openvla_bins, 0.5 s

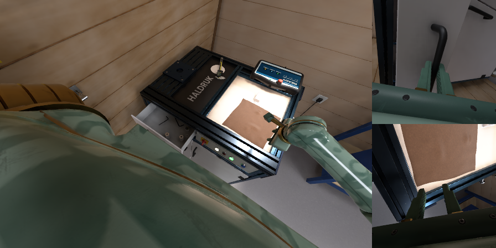R 380 53 542, 24 14 96, 53 -85 0, 33. L -206 99 762, 53 -43 73, -25 75 62, 12. Base. Head 34 60. Camera 1519, 0 -50 -87

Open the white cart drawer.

128 128 128 128 128 128 76 109 152 114 128 128 128 16 128 128 128 128 128
